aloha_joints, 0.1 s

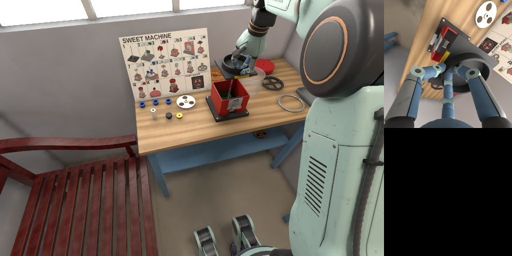R joints 18 19 70 7 69 -19, 560 -152 249, 18 0 -98, 98 0 18, 1, tips 0 -13 145, 6 4 146, -4 3 146. Torso joints 117. Base. Camera 63 189 619, 59 -17 -79, -28 -96 0
[0.309, 0.330, 1.229, 0.129, 1.209, -0.328, 0.01, 0.000, -0.013, 0.145, 0.006, 0.004, 0.146, -0.004, 0.003, 0.146, 0.117, 0.000, 0.000, 0.000]

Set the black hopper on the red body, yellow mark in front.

[0.306, 0.335, 1.276, 0.131, 1.155, -0.332, 0.12, 0.000, 0.006, 0.135, -0.018, -0.010, 0.127, 0.020, -0.012, 0.125, 0.117, 0.000, 0.000, 0.000]
